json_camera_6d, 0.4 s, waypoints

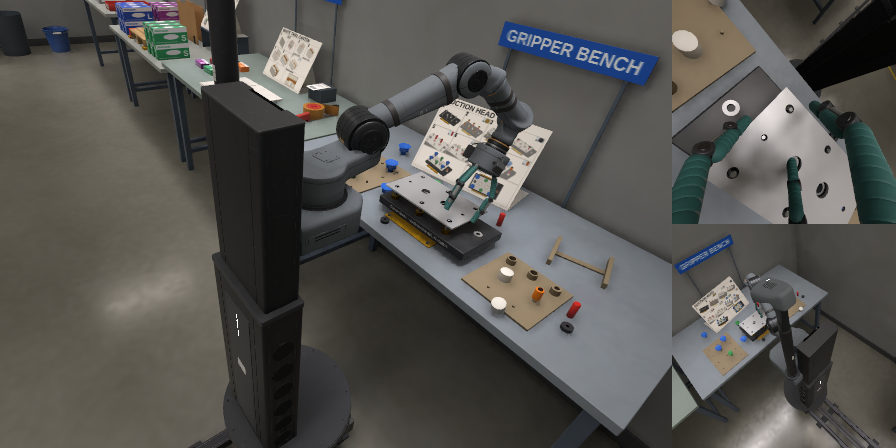R 356 -42 1178, -47 84 27, -65 -13 -75, 100. Base. Camera 748, 8 -80 -59
{"arm": {"position": [0.356, -0.042, 1.178], "rotation": [0.598, 0.526, -0.605, -0.649, -0.126, -0.751], "gripper": 0.100}, "base": [0.000, 0.000, 0.000]}

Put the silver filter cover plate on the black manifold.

{"arm": {"position": [0.355, -0.041, 1.180], "rotation": [0.596, 0.540, -0.594, -0.645, -0.118, -0.755], "gripper": 0.091}, "base": [0.000, 0.000, 0.000]}
